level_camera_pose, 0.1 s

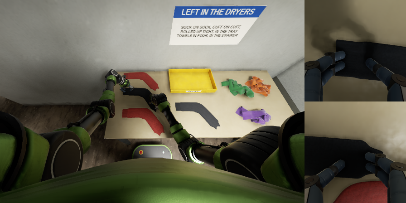R 20 875 409, 6 100 5, 65 0 -76, 39, tips 0 -29 145, 12 27 147, -12 28 147. L -232 875 563, 0 100 8, 100 0 1, 40, tips 0 29 146, 12 -28 147, -12 -28 147. Base. Head 0 63. Camera 1714, 0 89 45, 100 0 0
R505719352506600505565500424039t500500500i500500500m500500500 L442719391500600508600500501040t500500500i500500500m500500500 B500500500 E500500

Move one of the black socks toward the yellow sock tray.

R505719352507600504565499424038t500502500i500498500m500498500 L442719391499600508600501501038t500497500i500502500m500502500
